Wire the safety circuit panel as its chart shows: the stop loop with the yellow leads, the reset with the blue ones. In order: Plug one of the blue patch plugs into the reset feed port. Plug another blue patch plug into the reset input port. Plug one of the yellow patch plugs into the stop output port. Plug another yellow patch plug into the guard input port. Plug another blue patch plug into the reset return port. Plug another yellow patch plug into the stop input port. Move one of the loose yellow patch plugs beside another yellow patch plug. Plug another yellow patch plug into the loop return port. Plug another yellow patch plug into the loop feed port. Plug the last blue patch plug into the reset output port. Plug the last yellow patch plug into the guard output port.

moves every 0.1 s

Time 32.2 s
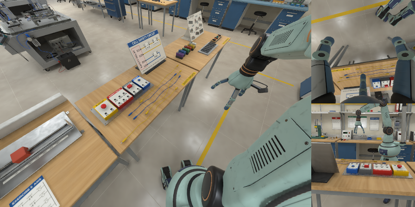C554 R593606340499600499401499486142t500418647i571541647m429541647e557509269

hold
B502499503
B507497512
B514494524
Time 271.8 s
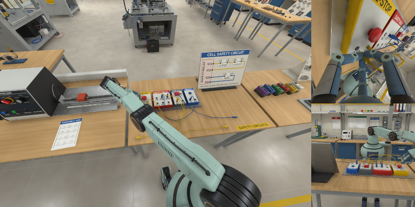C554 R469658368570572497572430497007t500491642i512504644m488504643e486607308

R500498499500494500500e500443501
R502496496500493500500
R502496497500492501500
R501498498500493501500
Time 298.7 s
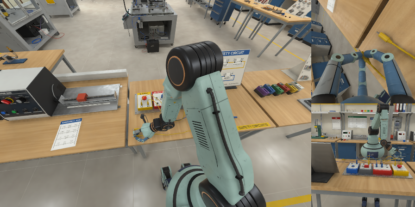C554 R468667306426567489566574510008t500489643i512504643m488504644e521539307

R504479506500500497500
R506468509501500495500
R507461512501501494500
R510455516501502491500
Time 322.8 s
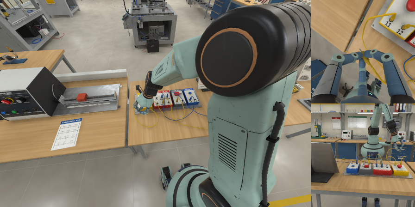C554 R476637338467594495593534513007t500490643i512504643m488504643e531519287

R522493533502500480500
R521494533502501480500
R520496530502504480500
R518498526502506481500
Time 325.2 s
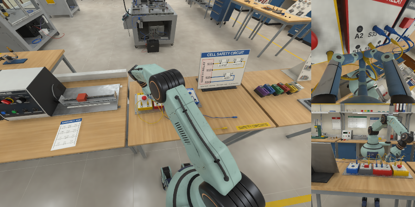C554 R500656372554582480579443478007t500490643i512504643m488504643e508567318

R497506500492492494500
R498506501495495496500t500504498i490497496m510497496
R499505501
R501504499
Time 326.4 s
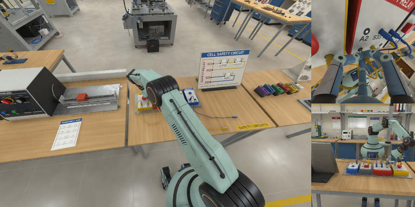C554 R500660372560577478577437489003t500494643i511503644m490503644e505574319

Rm511497495
hold
Ri489496495
Rt500503498i487496493m512496494
R499501500t500504498i486495493m513495494
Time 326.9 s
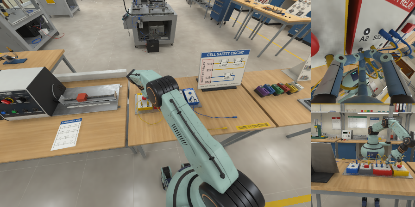C554 R500660372560577478577437489003t500494643i511503645m490503644e505575319

R498501501
R498503501t500504498
R498506501t500505498
R498508501m514495493
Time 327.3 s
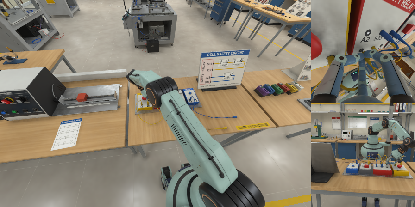C554 R499661372560577478577437489002t500495643i510505645m490503645e505576320

R498509500
R498506500i486493492
R499504500
hold
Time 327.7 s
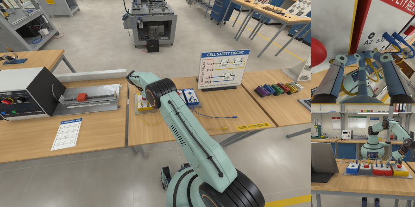C554 R499663372560577478577437489002t500496643i511505645m490503645e504578320

hold
Rt500505497i485493492m514495492
R500500500
hold
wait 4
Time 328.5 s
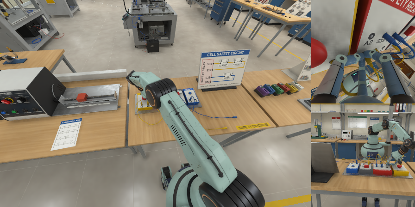C554 R499663372560577478577437489001t500495643i510504645m490502645e504578320

Rt500505498i486494492
Rt500500499i491497495m509499496
Rt500492502i500502499m500504500
Rt500487503i505505501m494507501
Rt500488503i506506502m493508502
Rt500490503i506505502m493507502
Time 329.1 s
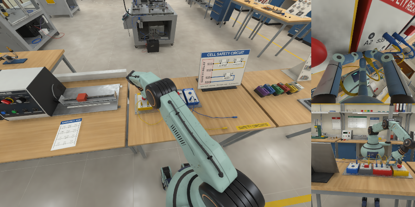C554 R499663372560577478577437489012t500489644i513507646m486507646e504578320

Rt500490504i503502501m497503501
Rt500489504m499500500
Rt500487505
R499501500t500485505
R499501500500500501500t500482505i502501500m498501500
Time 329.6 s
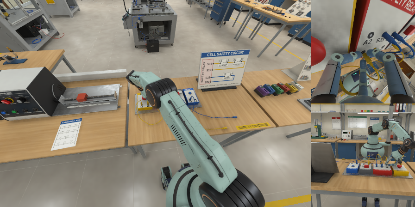C554 R499663372560577478577437489018t500487644i516509647m483510646e504578320

R500501500501500506500t500482505
R501500500503501511500t500480505i503502500
R502499500505501515500t500480505
R504499499506500517500t500480505i501501500
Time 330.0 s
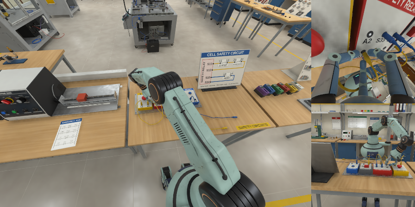C554 R499662372549585481585448486026t500480645i519511647m482511646e509567319

R505498499507500518500
R505498499507500518500
R506497499506499517500
R506497499506499517500t500495502
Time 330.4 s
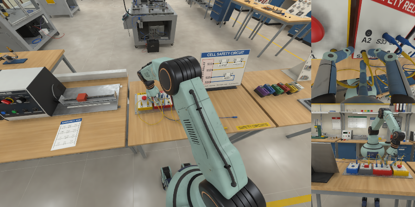C554 R501661372526596490595473483037t500464649i519511647m481511646e518551315

R506495499506499516500t500510499
R505495498506499515500t500514497
R504497499504500512500
R503498499503500509500t500506498
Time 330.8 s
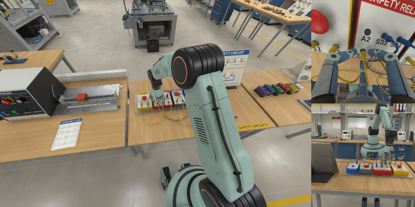C554 R502660371505600498598495482029t500476647i519511647m481511646e526541311

R502499500
hold
hold
R498499501
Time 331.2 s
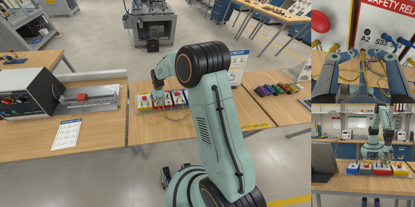C554 R503659371500600500598500482028t500478647i519511647m481511646e527540310

R497499502t500505500i495497500m504498500
hold
R499500500t500505500m504498500
Rt500505500i495497500m504498500
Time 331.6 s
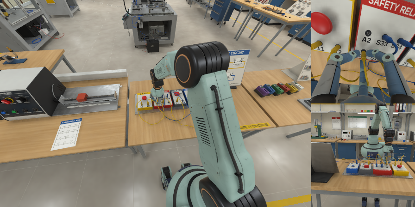C554 R502659372500600500598500482018t500483647i514509647m485509647e527540310

Rt500505500i495497500m504498500
Rt500505500i495497500m504497500
Rt500505500i495497500m502499500
Rt500505500i499500499m500500499
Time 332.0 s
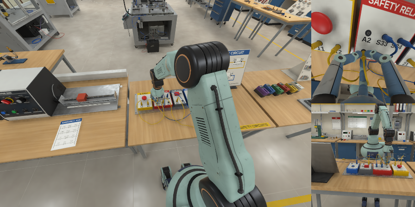C554 R502659372500600500598500482010t500489647i511506648m487507647e527540310

Rt500501499i496498498m503499498
Rt500510495i484491491m516491492
Rt500519488i474484481m526485483
Rt500525484i468481473m532482475
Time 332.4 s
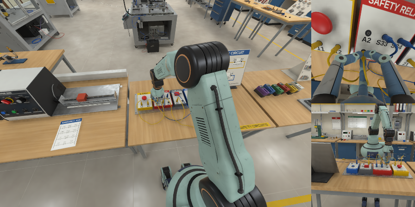C554 R502659372500600500598500482006t500491646i510505647m488506646e527540310

Rt500524484
hold
Ri469483474
R500502500
R500504500
R500506500
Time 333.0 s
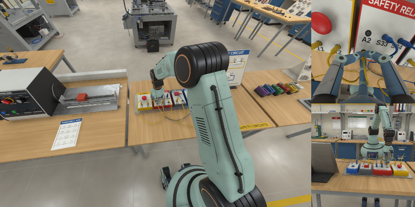C554 R502659372500600500598500482006t500491646i509504647m488506646e527540311

R500508500
R500510500
R500512500
R500513500
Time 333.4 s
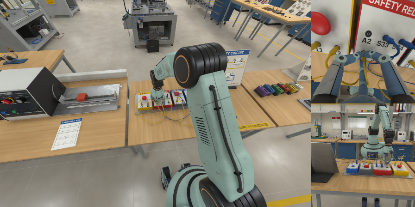C554 R502661372500600500598500482005t500492645i509504646m488506646e526541312

R500511500
hold
hold
R500508500t500520487i472485478m528484479
R500504499t500509494i484492489m517491490
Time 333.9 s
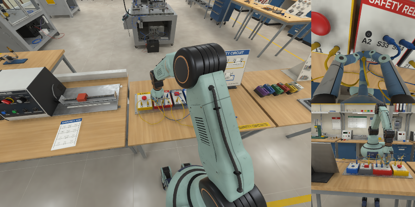C554 R501661372500600500598500482005t500492645i509504646m488506646e526541312

R500502500t500494500i502502498m500500498
R500499500t500491501i506505500m496502500
R500493500t500486502i511508501m491506501
R500486500i511508501m491506501
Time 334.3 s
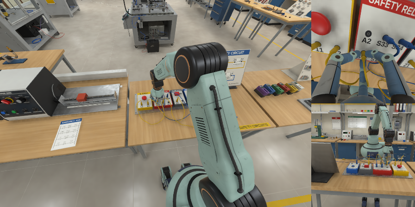C554 R502660372500600500598500482019t500482646i515508646m484508646e527540311

R500481499t500495501i506504501m495504501
R500476500t500499500i501500500m499501500
R500467500m501499500
R502460500500498500500i499499500m501499500
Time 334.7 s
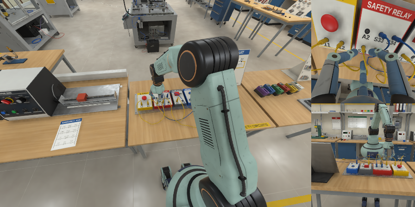C554 R502649372500600500598500482031t500477647i520512647m480512647e528535306

R511460497500492502500
R523465495500486504500t500499500i501501500m499500500
R534479494500479505500
R541492493499474506500t500498500i502501500m499501500
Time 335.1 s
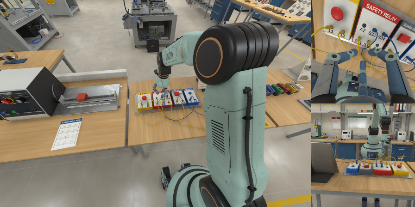C554 R510635370495600500600505503031t500476647i520512647m479511647e536526299

R543498492498472506500m499501500
R544499492498472506500t500498500m499501500
R544499492497472506500m499501500
R543499492496472506500i501501500m498501500
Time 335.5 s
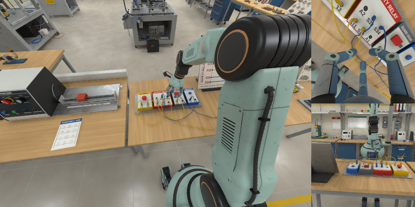C554 R529634366486599493589515542035t500474647i522512647m478512647e545524298

R542499493496472505500t500499500
R543499493495472504500t500499500i502501500m498501500
R542499493495472504500
R542499492494472504500t500498500i502501500
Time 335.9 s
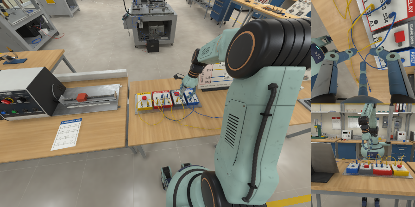C554 R547633363483597481563525573038t500473647i523513647m476513647e553526301

R543499492494472503500
R542499493493472502500t500498500i502501500m498501500
R542499493493472502500
R541499493493472501500t500498500m498501500
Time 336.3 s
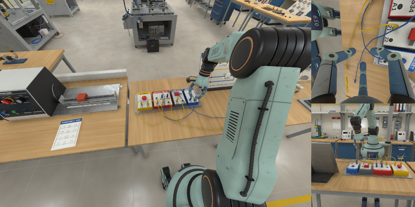C554 R566632359489593466527536590042t500471647i525514647m475514647e559531306

R542499492493471500500
R541499492492472499500i501501500m499501500
R541499492492472499500
R541499493493472498500t500498500i502501500m498501500
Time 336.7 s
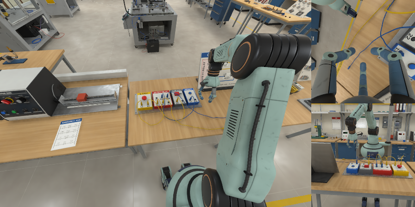C554 R585632355505589455488545588045t500470647i526515647m474515647e563535309

R541499492493472497500m499501500
R541498492493471496500i502501500m498501500
R540499492494471495500
R540499492494471495500t500498500i502501500m498501500
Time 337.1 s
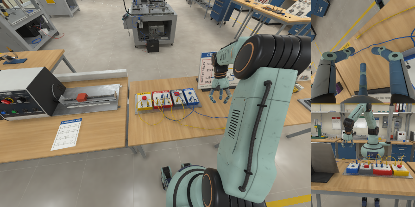C554 R603631352528584454456554572048t500468647i528516647m472516647e565535308

R541498491494471495500
R540498492495472494500
R540499491496472493500
R541501491497471493500t500499500i501501500m499501500
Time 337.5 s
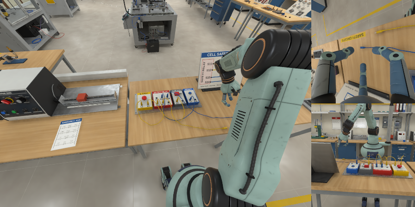C554 R622630348552578464436563544052t500466647i529517647m471517647e567531304

R541509491498471493500
R540518491498472493500
R534530492499475493500
R527541494500479495500t500499500i501500500m499500500
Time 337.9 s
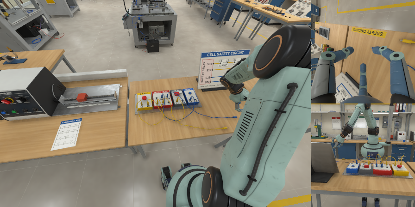C554 R640637345569571485431571514054t500465647i530518647m470518647e571529301

R519549495500485497500
R513551497500489497500
R509546498501491498500
R507539498501493499500
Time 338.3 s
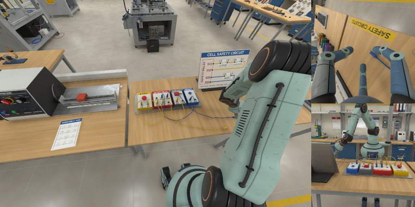C554 R647657343574567498433574501055t500465647i531518647m469518647e578539309

R505530498501495499500
R504522499501496499500
R502511500
R500504500
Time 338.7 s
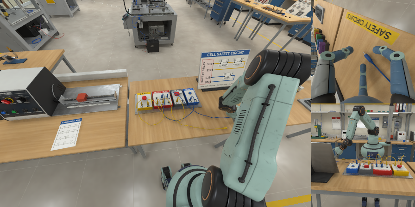C554 R650667343575566502434575498055t500465647i531517647m469518647e582546312

hold
hold
Rt500507500i494497500m506497500
R500502501t500513500i489494500m511494500
R500503502t500513500i489494500m511494500
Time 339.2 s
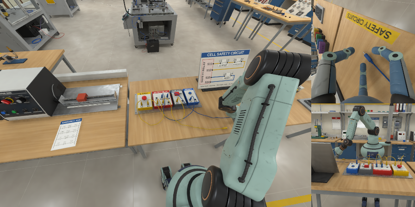C554 R649667343575567502434575498044t500471647i527515647m474515647e582546313

R501504503t500504498i495497498m505497498
R501505503t500508497i490495496m510494496
R500505503t500503499i497498499m503498499
R500504504t500507499i494496498m507496498
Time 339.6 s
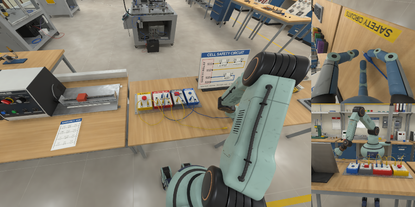C554 R650669345575567502433575498023t500481645i517510645m484509645e582548314

R501505503t500507498i492495497m508495497
R501505502t500497501i503502501m497502501
R501505501i505503503m495503503
R501505502
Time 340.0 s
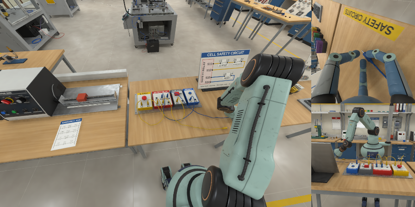C554 R650671346575567502433575498022t500481646i516509645m484509645e583550315

R501505502t500498501
R501505502
R501506501
R501506501
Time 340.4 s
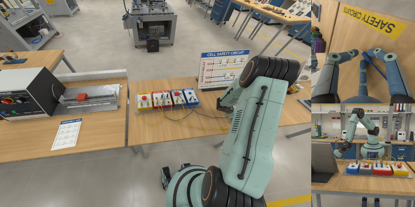C554 R651674346575567502434575498027t500479647i519511647m482510647e584552316

R501505502
R500499500i500502500
Rm498503501
hold
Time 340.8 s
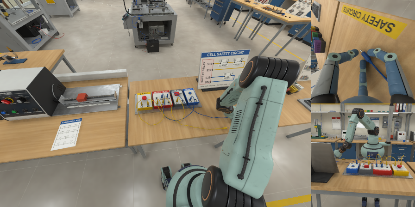C554 R650674346575567502433575498027t500479647i519511646m482510647e584552316

hold
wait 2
R500503500t500502499i498499499m503499499
R500505500t500506498i493496497m507496497
R500507500t500509497i489495496m511494495
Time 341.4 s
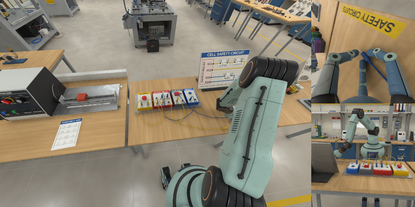C554 R651674346575566502434575498022t500481646i517508645m484508645e584553317

R501507500t500506498i492497497m509497497
R501505500t500506498i492498497m508497497
Rt500501499i496501499m505501499
R501503500t500503498i493500497m508500497
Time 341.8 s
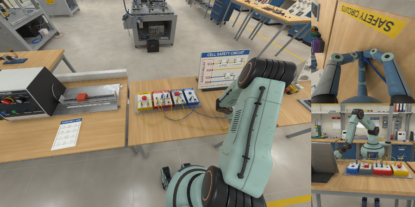C554 R651676346575566503434575498009t500488643i512503642m488502643e584554317

Ri492500498m508500497
hold
R501501500
R501496500t500502500i492501497
R501490500
R500486500t500501500
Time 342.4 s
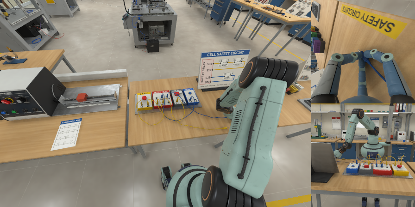C554 R651674346575567502433575498008t500489643i512504643m488503643e584552316

R500487500
R500487500
R500486500i493499496
R500491500
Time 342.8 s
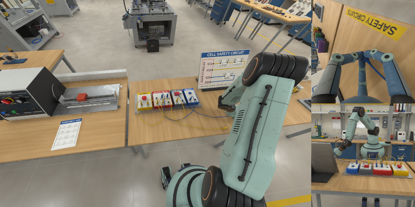C554 R650668346575567503433575498008t500489643i512504643m488503643e582548314

hold
hold
hold
R499491500500499503500i492499497
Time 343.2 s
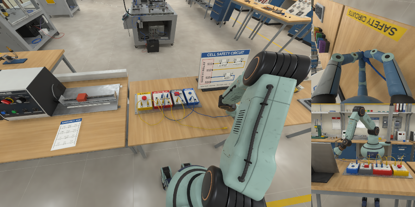C554 R650667346574567502433574498008t500490643i512504643m488504643e582547313

R499481501500498507500
R499472500499497511500m508498496
R499467500499496514500
R498463501499495515500
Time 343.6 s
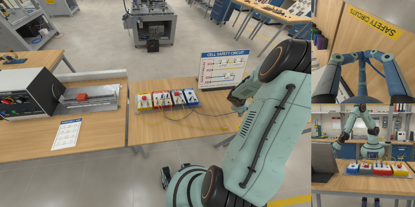C554 R649655347562579505422562493008t500490643i512504643m488503643e581536305

R497461503498494515500
R492464506498493516500
R487469509498492516500
R480477513497490516500
